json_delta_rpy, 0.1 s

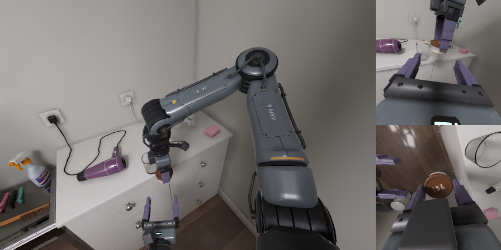R 380 -412 990, 0 0 -100, 57 -82 0, 70. L 347 -313 963, 34 -94 0, -94 -34 0, 84. Head -74 37. Camera 184 -83 1508, 22 -76 -61, -96 -28 0

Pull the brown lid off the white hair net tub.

{"right": {"position": {"x": -0.3, "y": 1.0, "z": -0.2}, "grip": 0.65}}
